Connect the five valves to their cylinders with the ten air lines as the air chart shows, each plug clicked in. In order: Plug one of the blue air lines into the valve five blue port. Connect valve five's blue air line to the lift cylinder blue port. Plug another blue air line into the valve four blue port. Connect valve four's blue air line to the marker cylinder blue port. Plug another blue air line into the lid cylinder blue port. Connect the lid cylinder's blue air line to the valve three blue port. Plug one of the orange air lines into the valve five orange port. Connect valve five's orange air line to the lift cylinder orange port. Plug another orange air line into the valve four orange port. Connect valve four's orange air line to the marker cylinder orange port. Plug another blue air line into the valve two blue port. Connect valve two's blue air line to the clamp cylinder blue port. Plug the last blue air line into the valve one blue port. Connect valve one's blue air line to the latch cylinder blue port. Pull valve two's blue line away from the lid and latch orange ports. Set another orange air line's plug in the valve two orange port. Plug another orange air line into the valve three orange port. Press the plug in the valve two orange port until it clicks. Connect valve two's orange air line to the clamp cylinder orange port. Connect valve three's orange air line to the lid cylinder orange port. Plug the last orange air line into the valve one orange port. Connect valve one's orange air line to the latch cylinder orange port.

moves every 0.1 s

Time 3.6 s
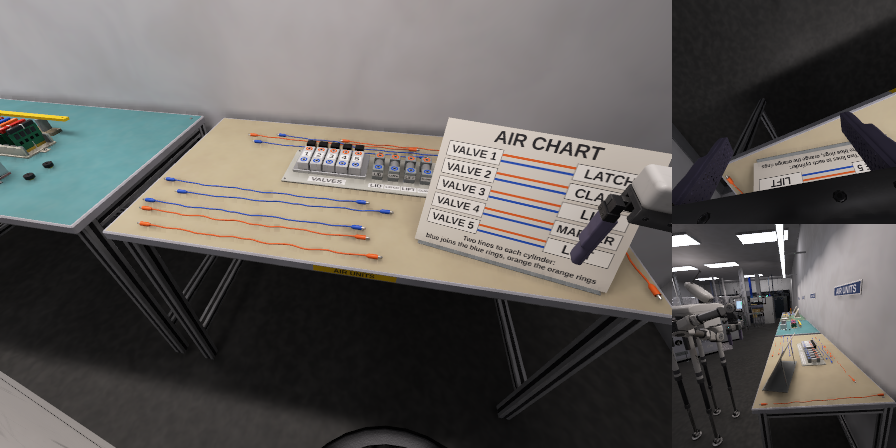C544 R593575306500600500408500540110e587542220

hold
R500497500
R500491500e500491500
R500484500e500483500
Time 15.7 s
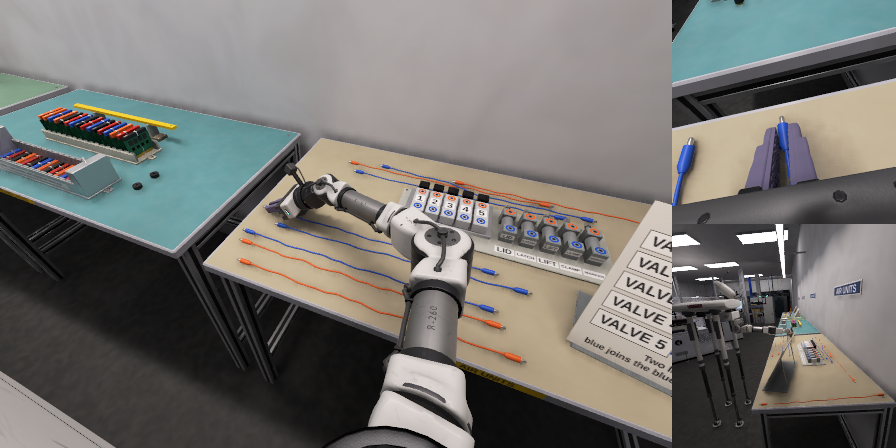C544 R451646422422553532539500592010e543592328

R517484499500500499500
R534478496498500494500
R549479492495500489500
R558482490493500483500
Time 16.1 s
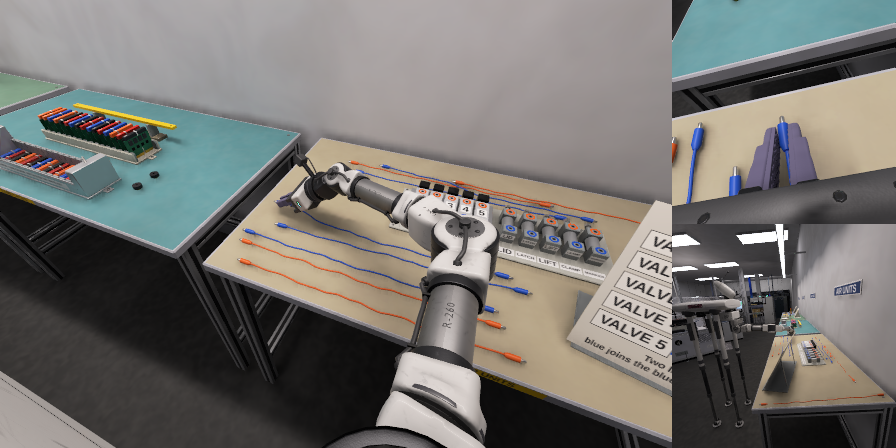C544 R464639420426560531539500592010e550583325

R560485490491500480500
R561487490490499478500
R562488489490499478500e502457492
R562489488491500479500e500461493
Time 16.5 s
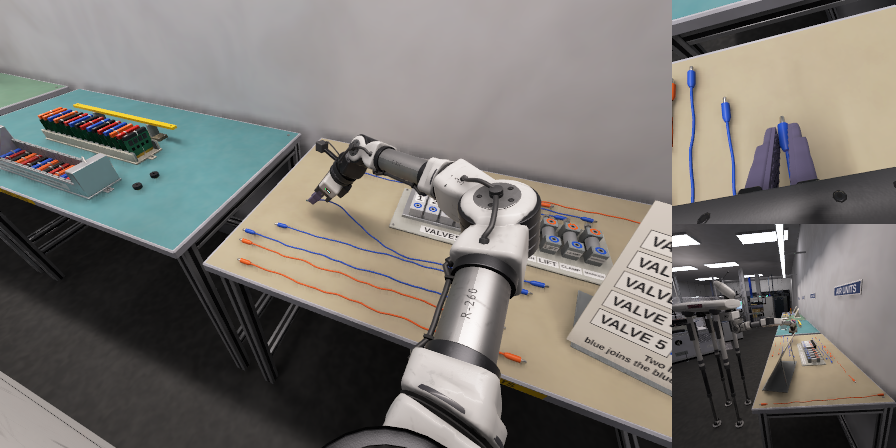C544 R488633416446581523539500592010e554565322

R563489488491500480500e499467493
R563491488491500480500
R563491489491500480500
R562492489492500480500
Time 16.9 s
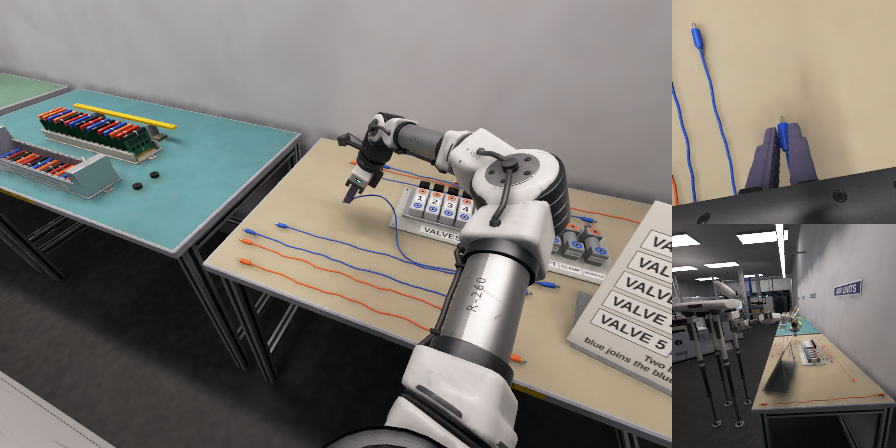C544 R513629411470595513539500592010e554553319

R562491488492499481500e501492496
R562492488492500481500e504499497
R563493488492500481500e504502498
R563494488492500481500e501499499
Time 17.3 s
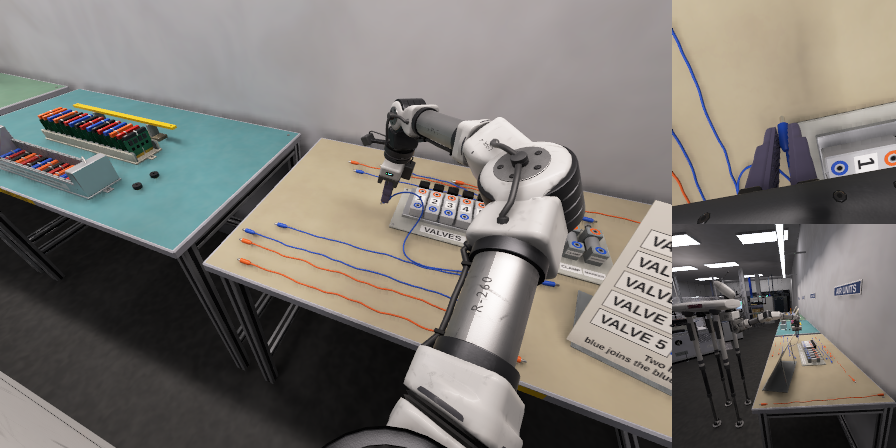C544 R538625406495600502539500592010e556551317

R564494487492500481500e503503500
R563494487492500481500e502504501
R563496487492500481500e502506501
R562496487492500481500e502508502
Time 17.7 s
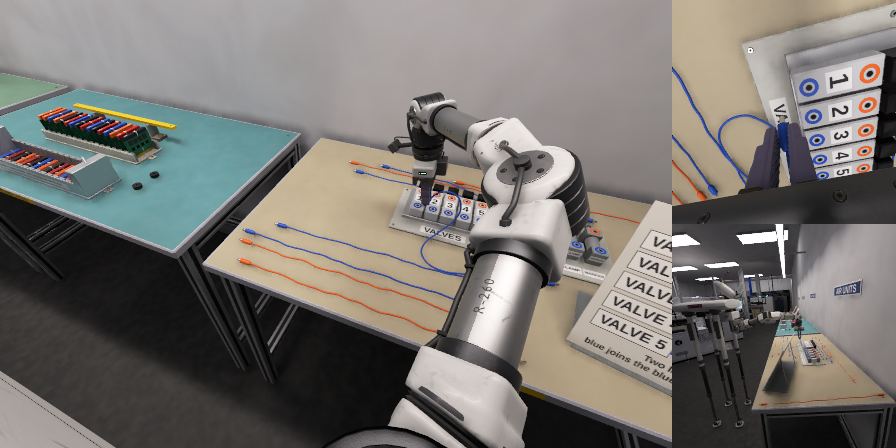C544 R563623401520598492539500592010e557552317

R563497487491500480500
R562498487491500480500e500513504
R559499488492499481500e502514503
R548503490495499487500
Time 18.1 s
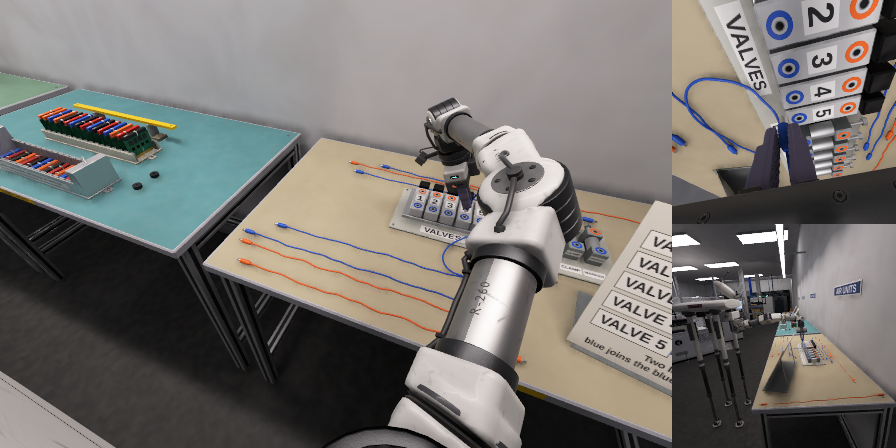C544 R588622396545587481539500592010e558557318

R535505493
R518505496499500498500
hold
R500500500
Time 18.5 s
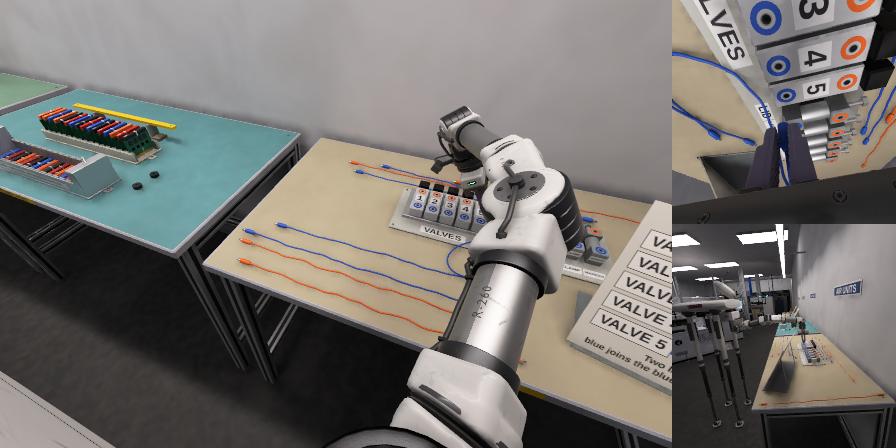C544 R597623394550584479539500592010e559559317

hold
hold
R500503506
R500506510500501499500
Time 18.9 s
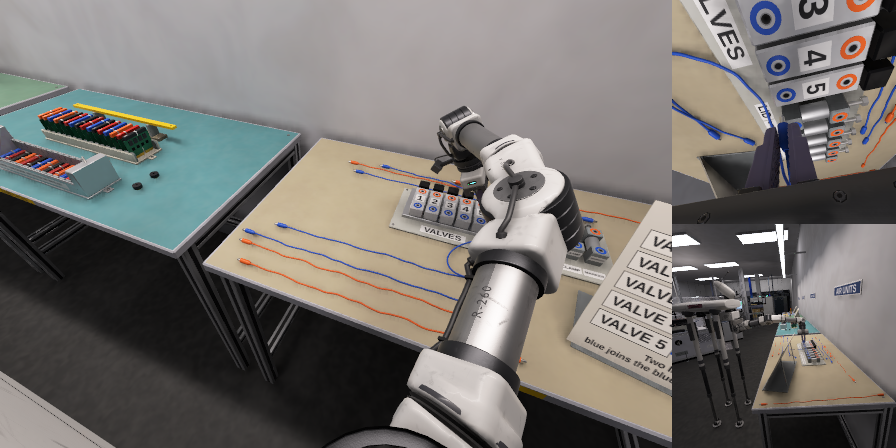C544 R597623394550584479539500592010e558560318

R499511509
R500513503
R501512500
R501510499
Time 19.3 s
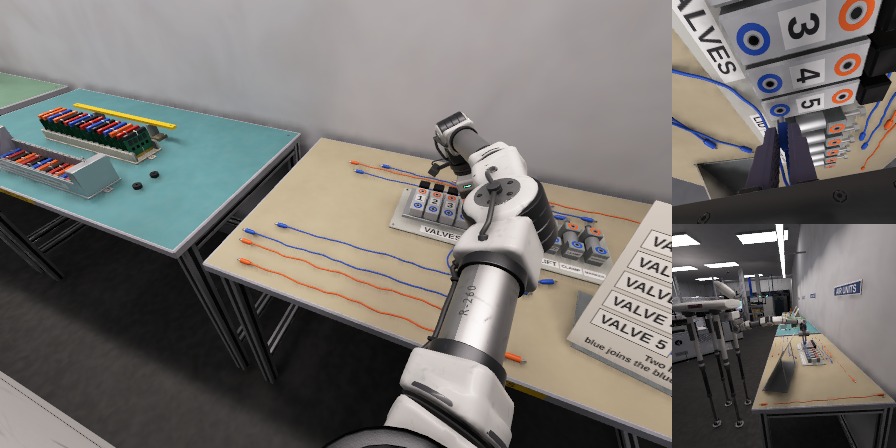C544 R597628397550584478540500592010e556564321

R500509500
R499508500
R500506500
hold
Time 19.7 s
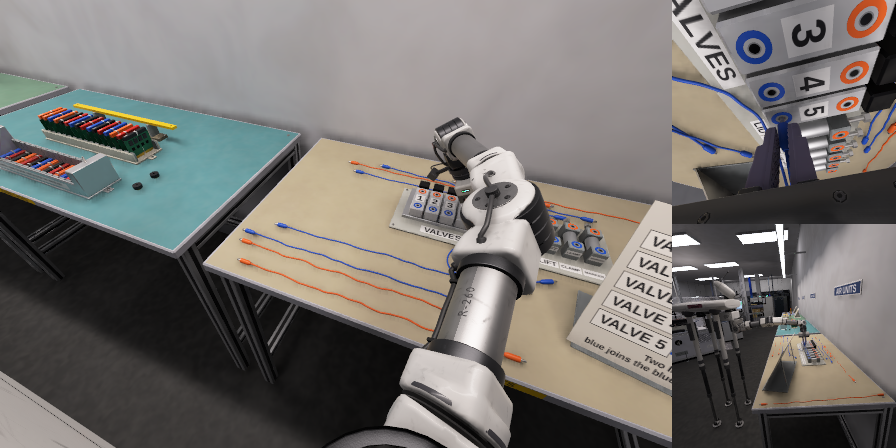C544 R597630397551583478540500592010e556566321

hold
hold
R500506501
R500509501
R500510501
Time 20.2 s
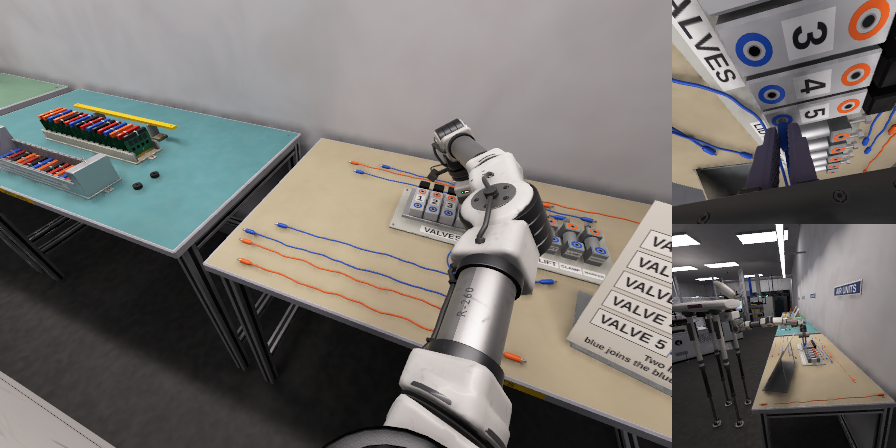C544 R597631397551583478540500592010e556567321

R500511501
hold
hold
hold
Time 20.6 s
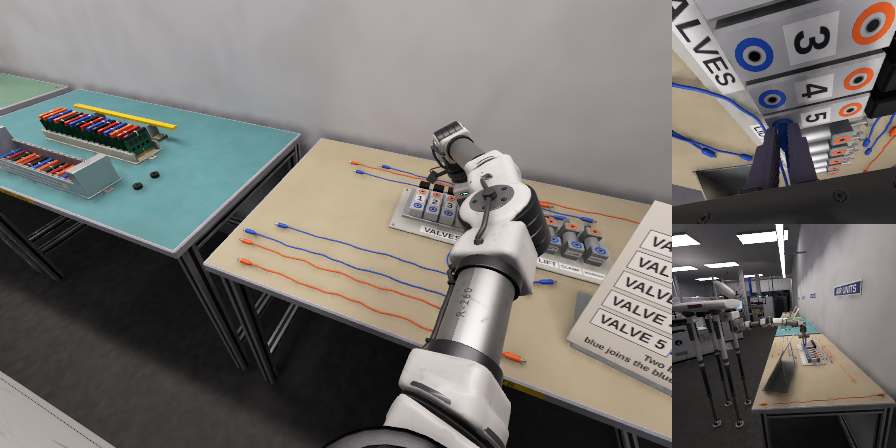C544 R597633397551583478540500592010e556567322

hold
R500501501
R500497501
R500496501
hold
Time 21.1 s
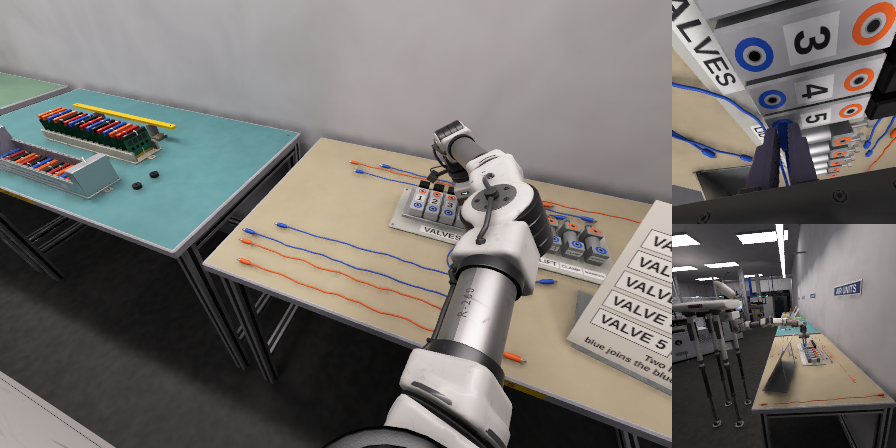C544 R597632396550584478540501592010e556567321

hold
R500496501501500500511
R500497501
R500498501
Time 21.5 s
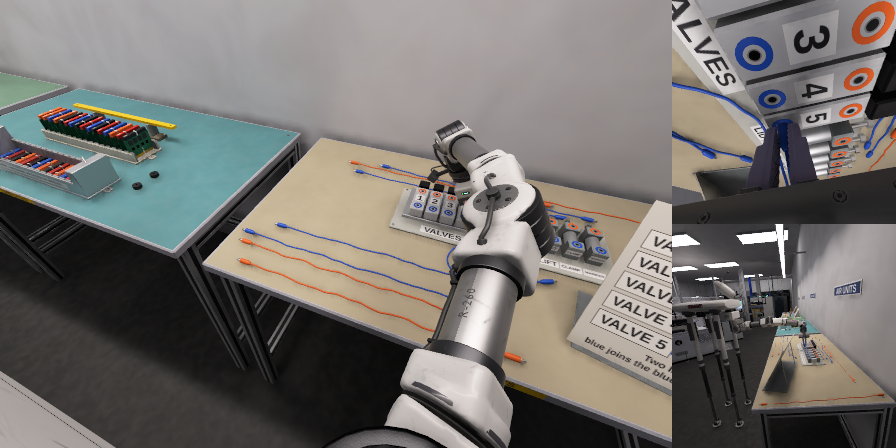C544 R597632396549584478540500592014e556567321

hold
hold
R499498501
R496487502
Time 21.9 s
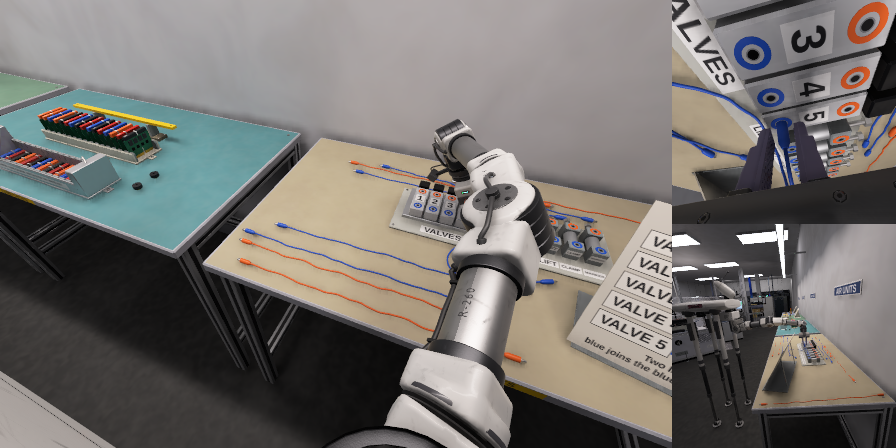C544 R597631397550584479540500592021e556566321

R490473502
R484456496502504503500
R481446489504510508500
R486450475508522512500
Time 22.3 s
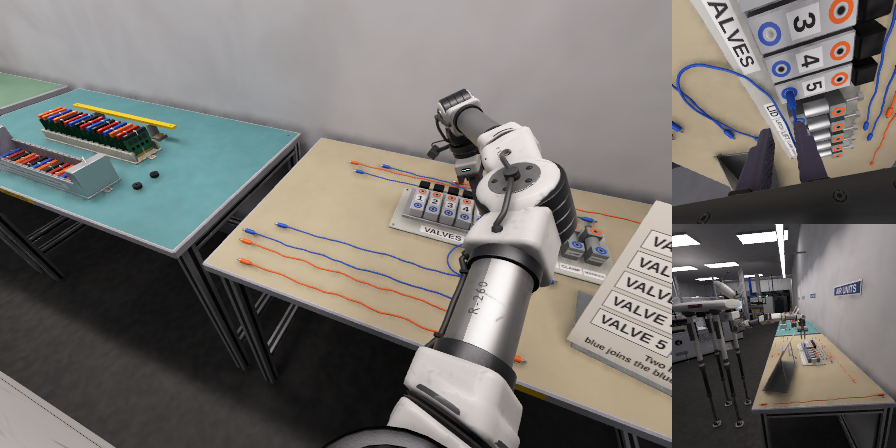C544 R592616395545587478545499589021e557557318

R490463465511533516500
R497479458514539516500
R501490457515541515500
R505500457517541513500e548487435
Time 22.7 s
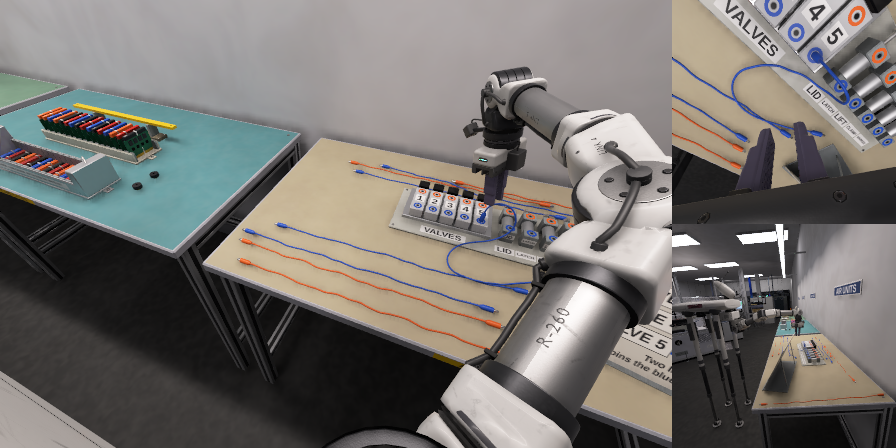C544 R590606378513598483585498552021e571546302

R509506459519541510500e550501427
R512512462521541507500e549515422
R514515466522541505500e540517422
R516518471523540502500e527510427
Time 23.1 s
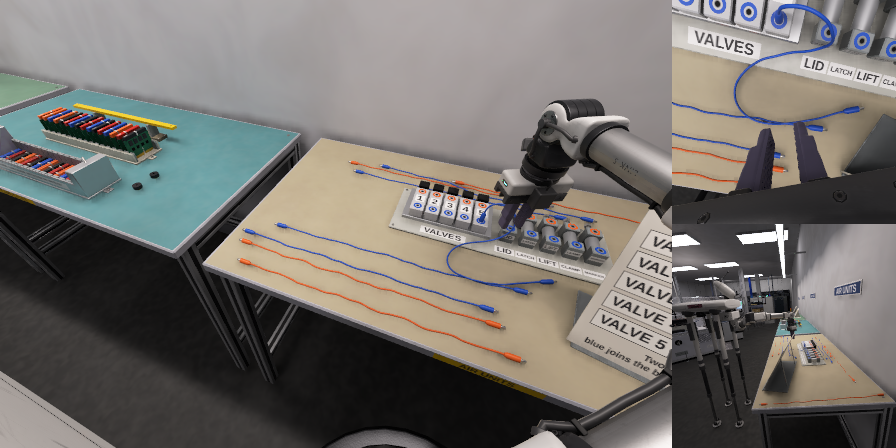C544 R594611364502600509600498498021e589549272

R517520475523539498500
R517522479521537496500
R517522484519534494500e506507460
R516521488516531492500e505511474
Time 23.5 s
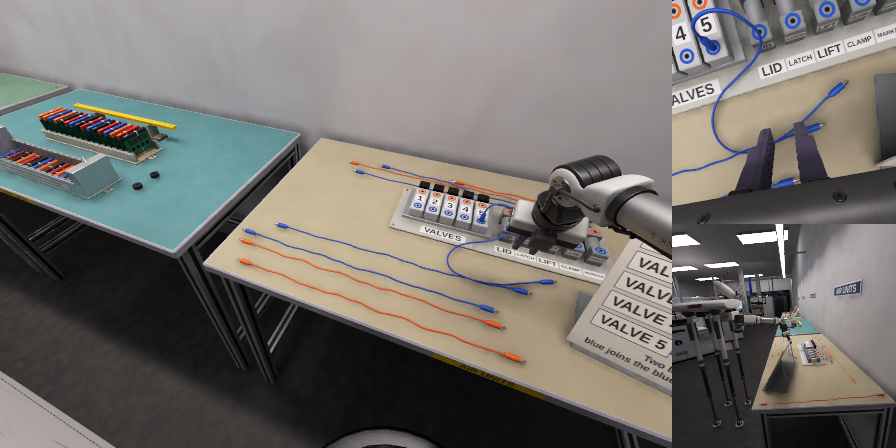C544 R602620356520593532586498450021e594549250

R515520492515529491500e503508486
R515518494513528489500e501502498
R515520496512529488500
R516521498512531485500
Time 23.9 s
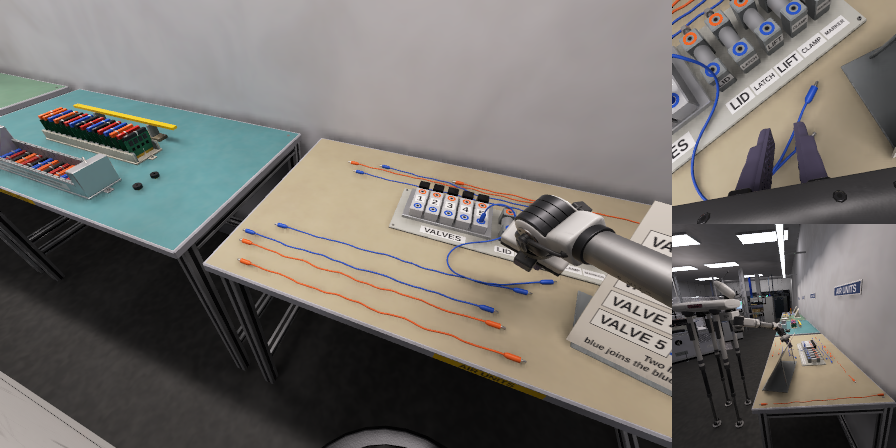C544 R608628354547581534560499420021e595552248

R517523500511534482500
R516522502510536480500
R514520503508536479500e492522565
R511515503505530481500e488519561
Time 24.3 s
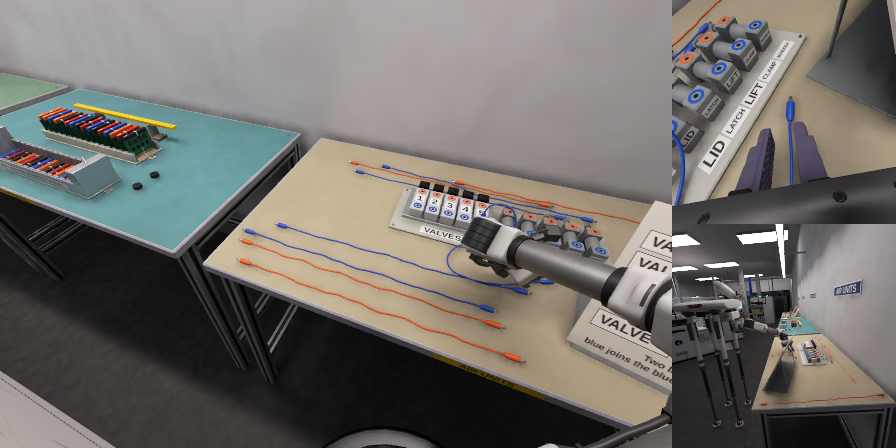C544 R614636354579560513516500401021e594561266

R508509502502522485500
R504505500500513492500
hold
hold
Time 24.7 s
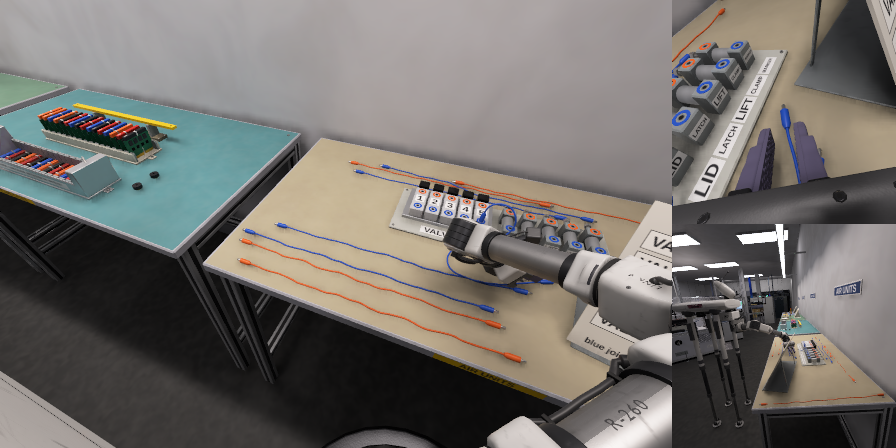C544 R615638355586552501501500400021e591566279

R500500500
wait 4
R500501500
hold
hold
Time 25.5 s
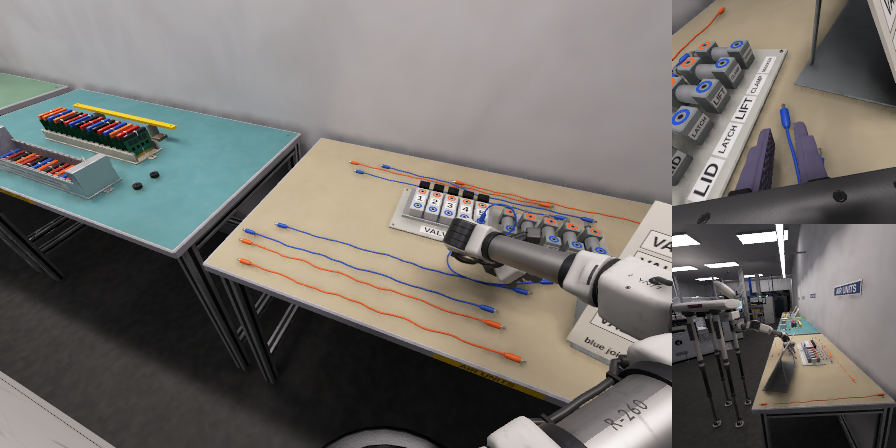C544 R615638355585552501501500400021e591566279

hold
R513502500
R525506501
R530513500
R523519500
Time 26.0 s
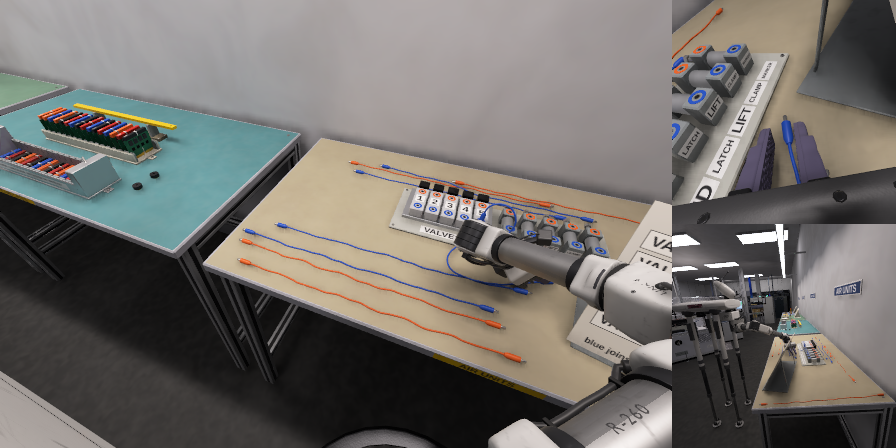C544 R623640355585552500501500400021e592567277

R513517500
R505510500
hold
hold
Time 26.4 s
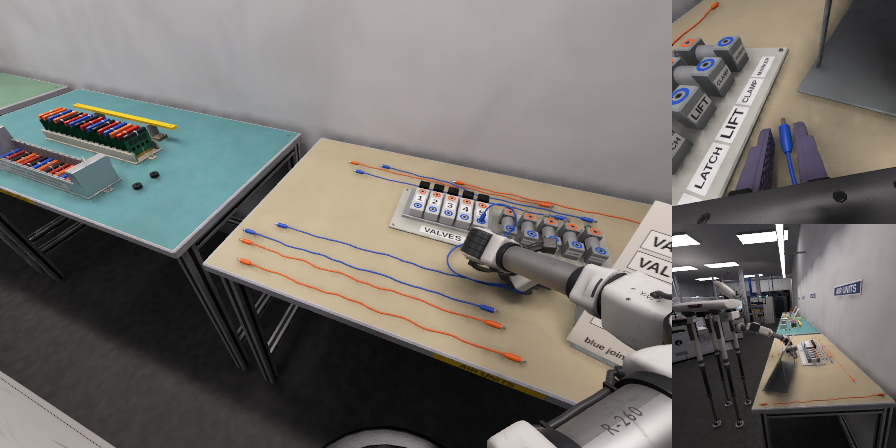C544 R626645355585552501501500400021e592570277

hold
R500500500500499500479
hold
R500500500
hold
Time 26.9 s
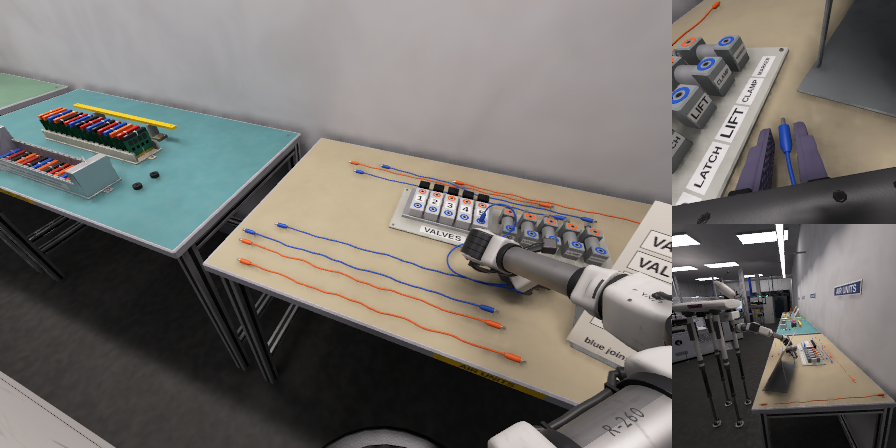C544 R626645355585552501502500400021e592570277

hold
hold
hold
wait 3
R500499500500500501500
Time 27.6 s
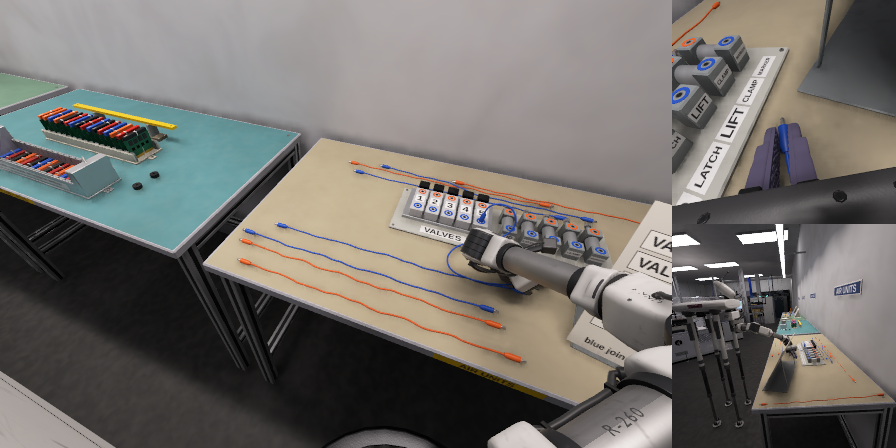C544 R626645355585552501502500400010e592570277

R499491500500500504500
R498482500500500508500
R494471499500497513500
R489466498499492518500
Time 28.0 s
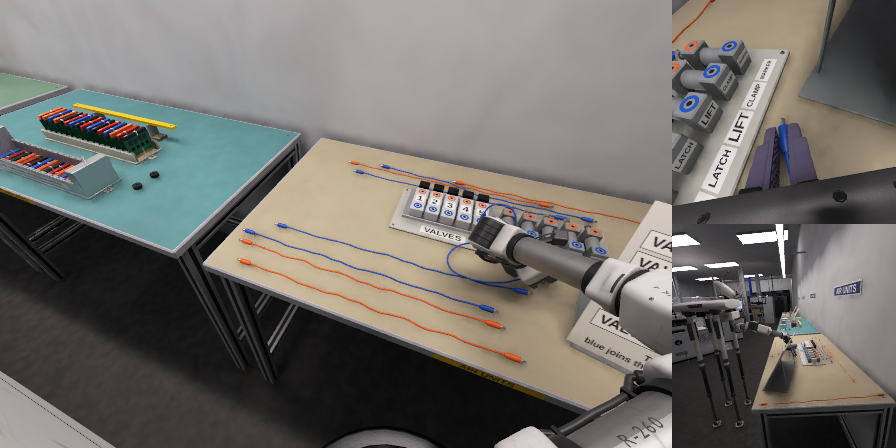C544 R625639355580560502503500400010e593566273

R483465498497482520500
R480469498496472520500
R479475499495467518500
R480479500494467516500
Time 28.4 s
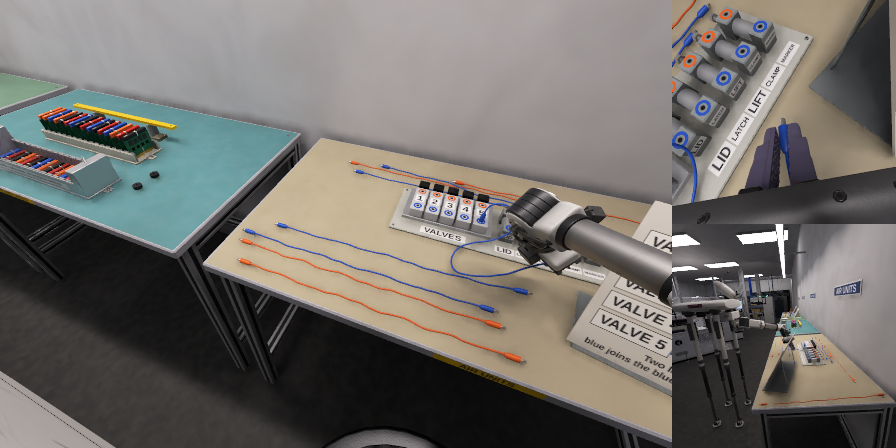C544 R618626354557580520535499406010e595555256

R482483501492468514500
R484485502492469512500
R487487503491470511500
R488488504490470510500
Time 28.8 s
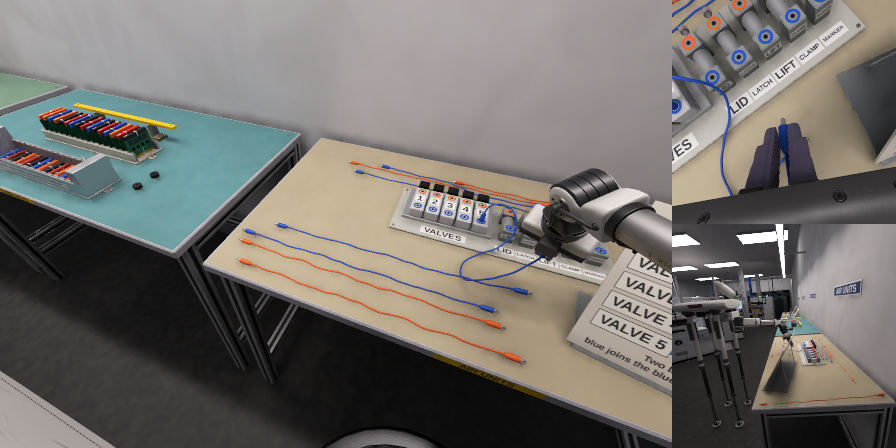C544 R611620355531591529571499429010e595554248

R490489505489469509500
R491490505488468507500
R494490506486467506500
R496490507485466504500
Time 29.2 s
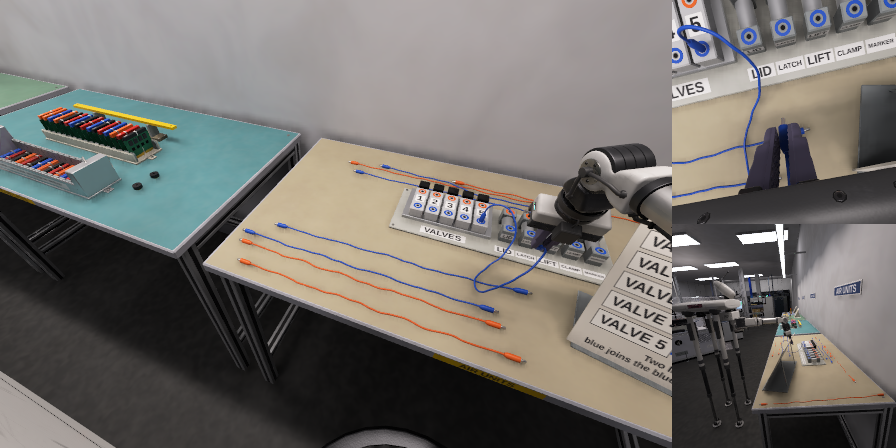C544 R608616357509597522594499466010e595556254

R499491509484464502500
R502493510484464500500
R505494511484464499500
R508495512485464497500
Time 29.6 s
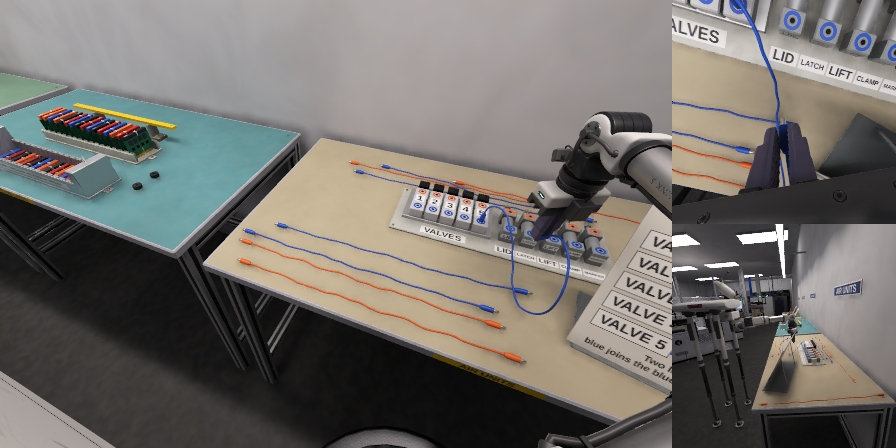C544 R608613360500600502599500516010e592557270

R511496513485463494500
R513498513486463492500
R516499514487463491500
R519500515489464490500
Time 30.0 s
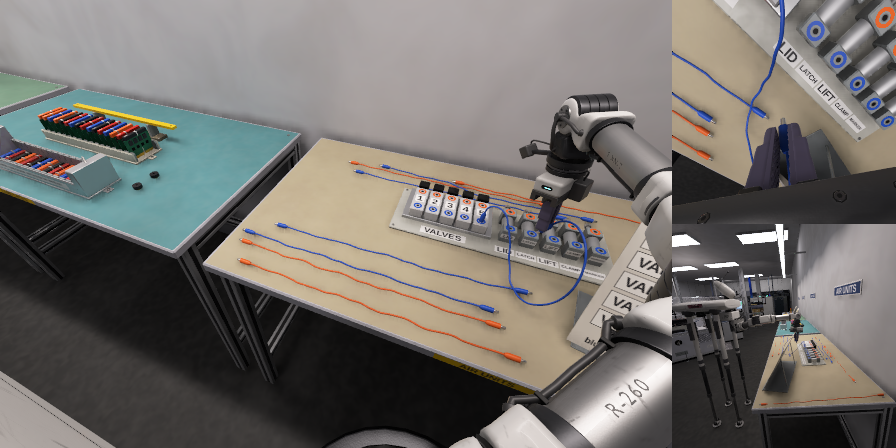C544 R613612366512598485578500562010e585556286

R522501515490463488500
R523503516492463487500
R525505515493463487500
R526507515495463487500
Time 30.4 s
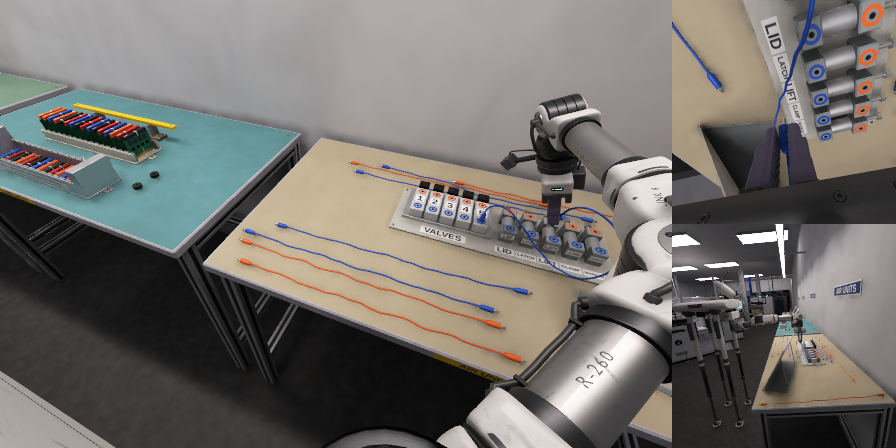C544 R622613372536592485538500592010e582556292

R526509515498462488500
R526512514500462490500
R525517512501462493500
R521521510501464496500
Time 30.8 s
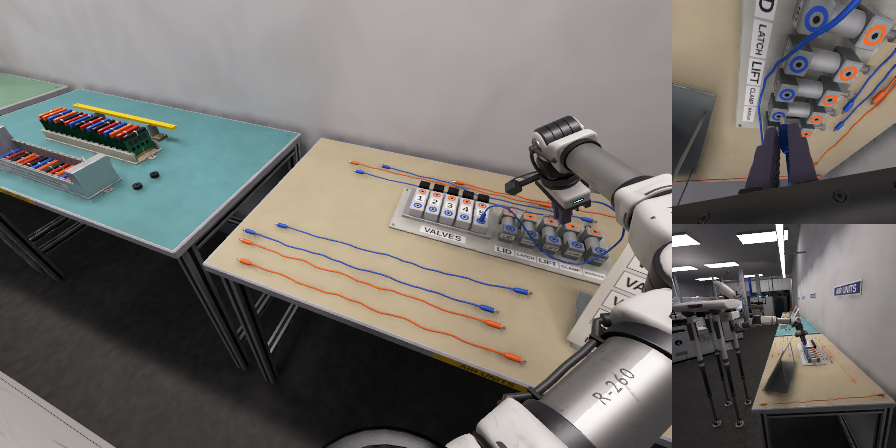C544 R633617378551586506487501599010e586557286

R514524507501474498500
R508524504501486499500
R503517502
hold
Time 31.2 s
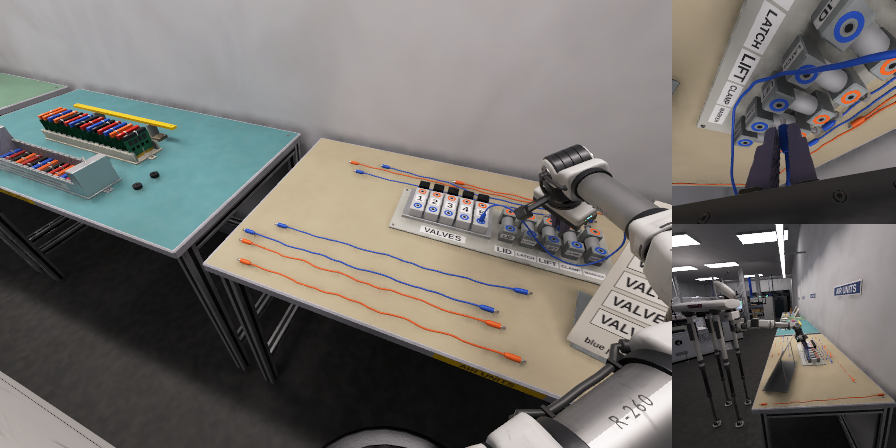C544 R637626379549585519463501593010e590562281

hold
hold
hold
R500505499
R500509499
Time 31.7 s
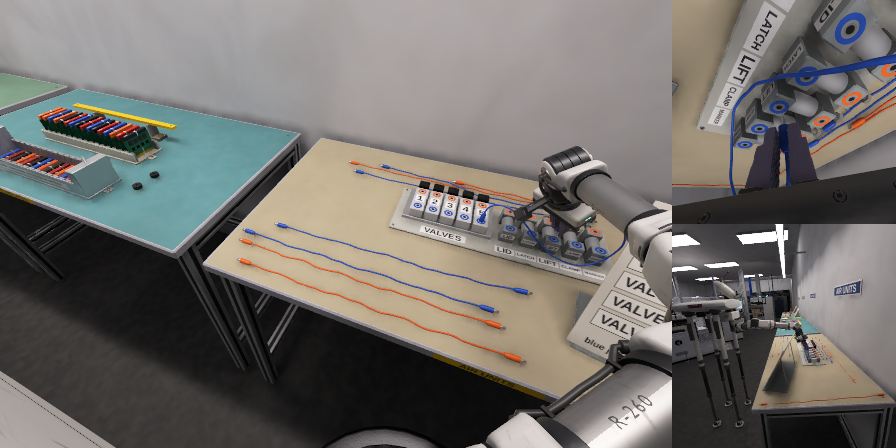C544 R637627379549585519463500593010e590562281

R501511499
R501509500
R500509500
R499509500
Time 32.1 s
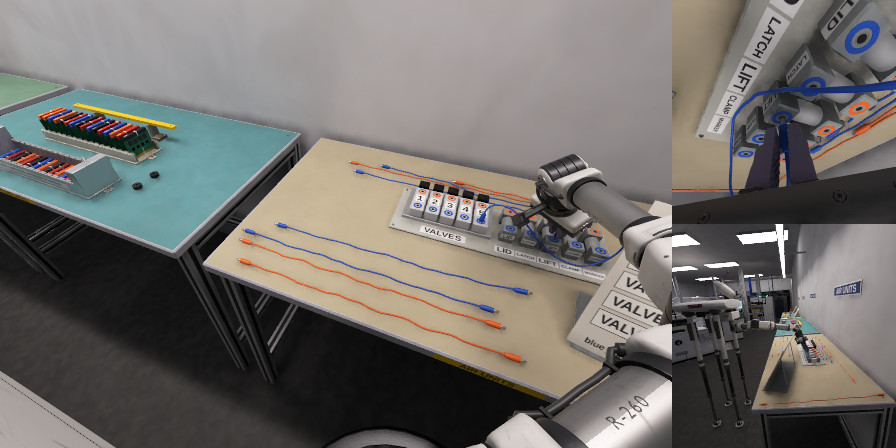C544 R637631379549585519463501593010e590564281

R499507500
hold
hold
hold
R500506500
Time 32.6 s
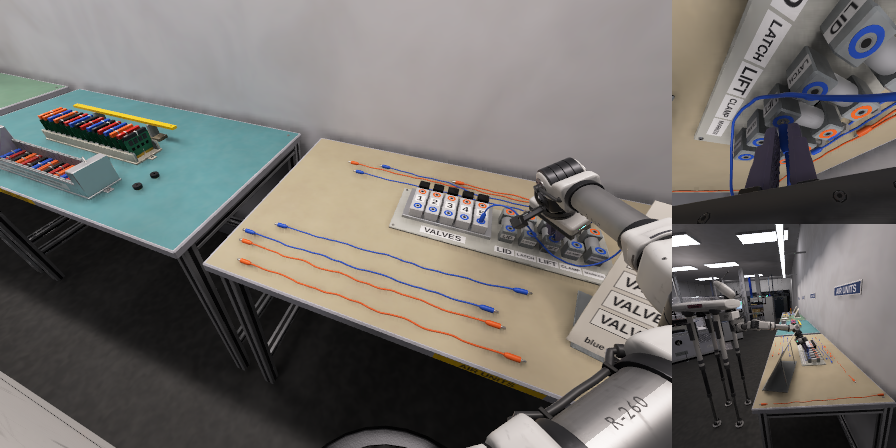C544 R637632379550584519463500593010e590565281

R500509500
R500511500
R500512500
R500512500
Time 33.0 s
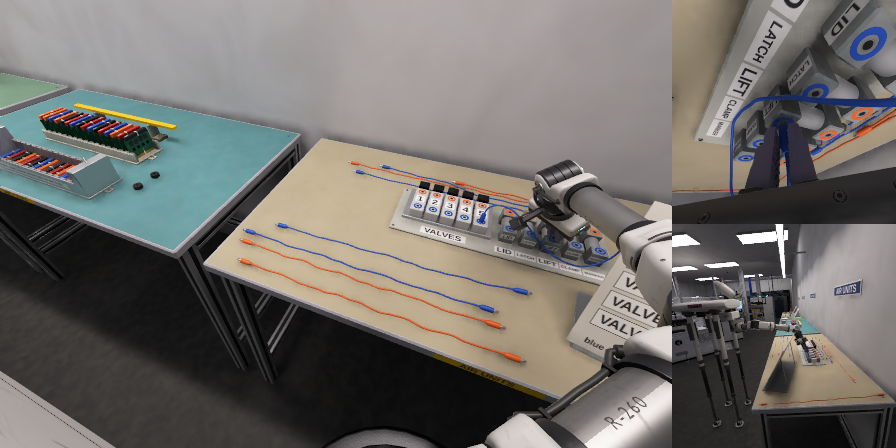C543 R637632379550584520463500593010e591565281

hold
hold
R500502500
R500497500
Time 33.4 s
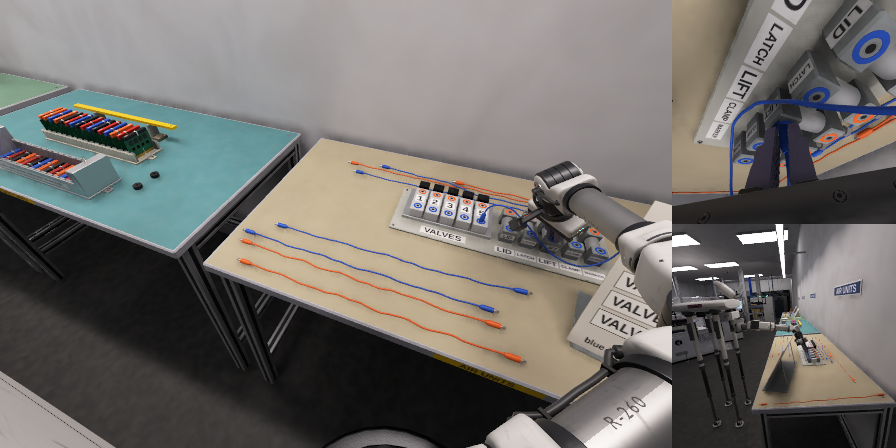C544 R637633379550584519463501593010e590565281

hold
R500496500
hold
hold
R499497500500500499511
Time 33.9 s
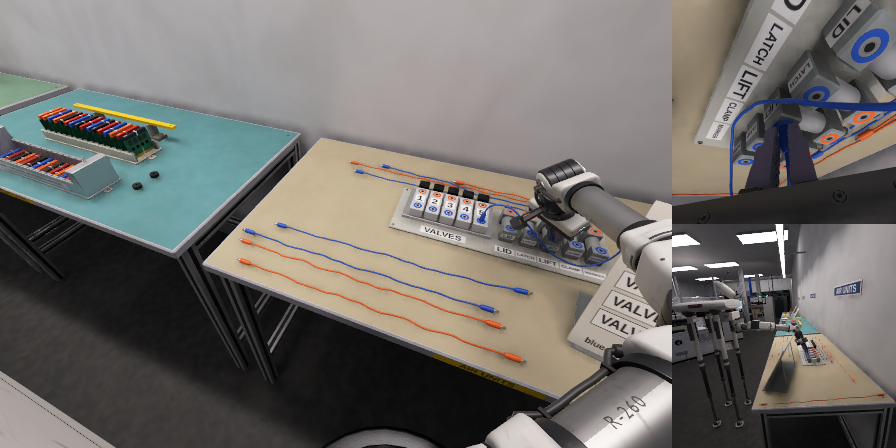C544 R637633379549585519463501593010e590565281

R499498500
R500499500
hold
hold
